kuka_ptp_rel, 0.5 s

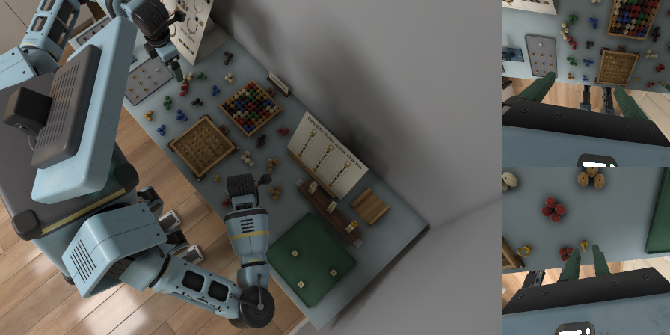R joints 58 55 -66 125 61 -92 53, 340 -243 66, -1 0 -100, 20 -98 0, 23. L joints 107 47 -79 122 98 -100 75, 381 193 292, 0 0 -100, 0 -100 0, 110. Torso joints 486. Base. Camera 215 -527 1310, 17 29 -94, 82 -57 -3

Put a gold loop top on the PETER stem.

R: PTP_REL {A1 -0.67, A2 -1.01, A3 -1.35, A4 0.43, A5 -2.00, A6 0.27, A7 -1.32}
L: PTP_REL {A1 -0.01, A2 0.05, A3 0.01, A4 0.03, A5 0.00, A6 0.01, A7 -0.02}
